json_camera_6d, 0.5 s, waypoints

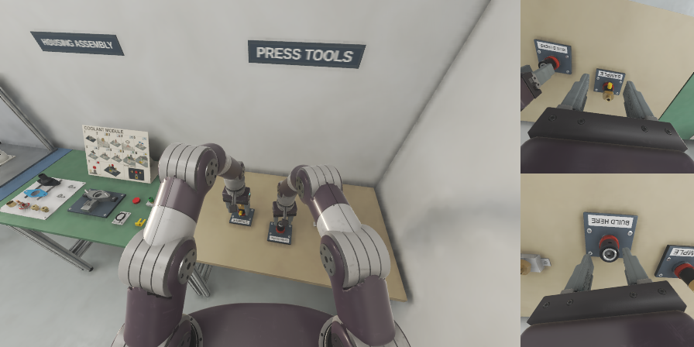R 100 215 891, 0 71 71, -100 4 -5, 52. L -87 147 803, 1 71 70, -98 -12 13, 60. Base. Camera 868, 0 -72 -70
{"right": {"position": [0.100, 0.215, 0.891], "rotation": [0.065, 0.706, -0.705, -0.998, 0.044, -0.047], "gripper": 0.052}, "left": {"position": [-0.087, 0.147, 0.803], "rotation": [-0.181, 0.694, -0.697, -0.983, -0.123, 0.133], "gripper": 0.060}, "base": [0.000, 0.000, 0.000]}

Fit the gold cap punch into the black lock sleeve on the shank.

{"right": {"position": [0.256, 0.188, 0.895], "rotation": [-0.414, 0.638, -0.649, -0.910, -0.294, 0.291], "gripper": 0.052}, "left": {"position": [-0.086, 0.147, 0.803], "rotation": [-0.181, 0.695, -0.696, -0.983, -0.124, 0.132], "gripper": 0.060}, "base": [0.000, 0.000, 0.000]}
